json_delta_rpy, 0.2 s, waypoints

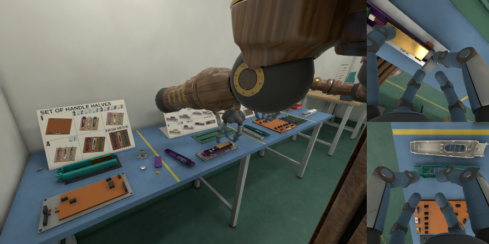R 611 -452 928, 0 0 -100, 80 -60 0, 48, tips 0 -34 179, 34 0 179, 0 34 179, -34 0 179. L 564 -130 872, 0 1 -100, 100 3 0, 35, tips 0 28 179, 88 0 183, -6 -27 183, -35 0 179. Base. Camera -125 494 1339, 84 -38 -39, -40 -91 2

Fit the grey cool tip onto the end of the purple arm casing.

{"right": {"position": {"x": 0.0, "y": 0.0, "z": -0.1}, "rotation": {"roll": -0.1, "pitch": 0.0, "yaw": 0.0}, "thumb": {"thumb_x": 0.0, "thumb_y": -0.2, "thumb_z": 0.1}, "index": {"index_x": 0.7, "index_y": 0.0, "index_z": -0.1}, "middle": {"middle_x": -0.7, "middle_y": 0.7, "middle_z": 0.0}, "ring": {"ring_x": -0.3, "ring_y": -0.2, "ring_z": -0.1}}, "left": {"position": {"x": -0.5, "y": -0.3, "z": -0.9}, "rotation": {"roll": -0.1, "pitch": -0.2, "yaw": -0.2}, "grip": 0.17, "thumb": {"thumb_x": 0.0, "thumb_y": -1.7, "thumb_z": -0.5}, "middle": {"middle_x": 0.0, "middle_y": 1.9, "middle_z": -0.6}, "ring": {"ring_x": -0.1, "ring_y": 0.1, "ring_z": 0.0}}, "base": {"forward": 0.2, "left": 0.0, "turn_left": 0.0}}
